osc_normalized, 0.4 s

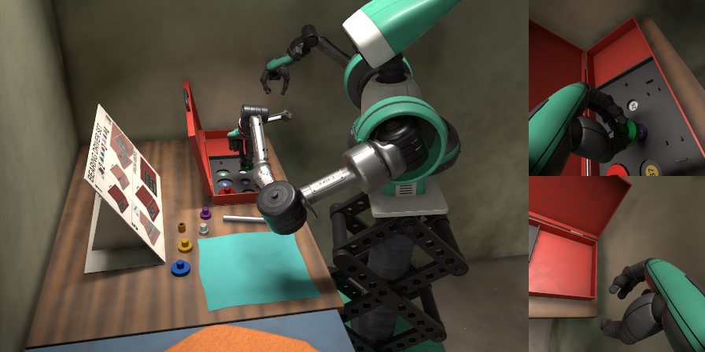R 361 -418 205, 0 -1 -100, 98 -18 0, 36, tips 15 21 125, 24 72 126, 6 72 125, -10 40 66, -21 40 59. L 425 -103 96, -1 1 -100, -42 91 1, 10, tips 14 -33 124, 24 -59 125, 6 -58 125, -10 -43 56, -22 -42 51. Base. Camera 291 1181 810, 5 -86 -51, -100 -8 3

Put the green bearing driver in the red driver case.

[0.000, 0.000, 0.000, 0.000, 0.000, 0.000, 0.25, 0.000, 0.000, 0.000, 0.000, 0.000, 0.000, 0.000, 0.000, 0.000, 0.000, 0.000, 0.000, 0.000, 0.000, 0.000, 0.396, -0.248, -0.077, 0.000, 0.000, 0.000, 1.00, 0.010, -0.035, -0.018, -0.006, 0.020, -0.007, -0.002, 0.018, -0.006, 0.000, 0.000, 0.000, 0.000, 0.000, 0.000, 0.000, 0.000, 0.000]
